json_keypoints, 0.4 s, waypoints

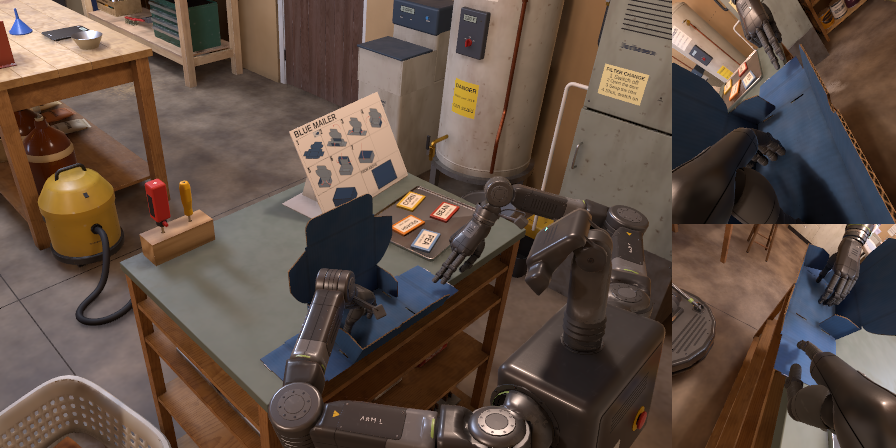R 455 -321 897, -4 -17 -98, 24 95 -18, 50, tips 27 83 87, 27 143 97, 5 153 103, -9 33 67, -20 34 63. L 528 31 876, 11 1 -99, -20 98 -1, 85, tips 14 4 124, 21 -96 125, 4 -96 125, -13 -96 122, -28 -97 106. Base. Camera -187 827 1874, 59 -59 -55, -70 -71 2
{"right": {"points": [458.9, -300.1, 1014.9, 446.2, -354.2, 903.0, 462.8, -287.4, 890.7], "thumb": [27.5, 83.4, 87.2], "index": [26.8, 143.4, 96.8], "middle": [4.6, 153.3, 102.6], "ring": [-9.1, 32.9, 66.8], "little": [-19.9, 33.6, 62.6]}, "left": {"points": [514.6, 29.2, 995.6, 517.3, 81.8, 875.7, 538.0, -20.7, 876.8], "thumb": [13.9, 3.8, 124.3], "index": [20.6, -95.6, 125.0], "middle": [3.9, -96.1, 125.1], "ring": [-12.6, -96.5, 121.7], "little": [-27.8, -96.8, 105.9]}, "base": [0.0, 0.0, 0.000]}

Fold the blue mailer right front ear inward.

{"right": {"points": [380.1, -273.2, 1004.8, 365.2, -328.9, 893.8, 382.2, -261.2, 880.3], "thumb": [27.0, 82.8, 86.7], "index": [27.5, 144.0, 96.2], "middle": [4.5, 155.9, 98.5], "ring": [-9.4, 32.4, 67.7], "little": [-18.5, 33.7, 62.7]}, "left": {"points": [515.7, 30.6, 980.4, 517.4, 83.3, 861.1, 537.6, -16.9, 860.9], "thumb": [14.9, 0.4, 124.6], "index": [20.7, -94.4, 125.6], "middle": [3.9, -96.3, 125.1], "ring": [-12.6, -96.6, 121.6], "little": [-27.7, -97.6, 106.5]}, "base": [0.4, 0.6, 0.000]}
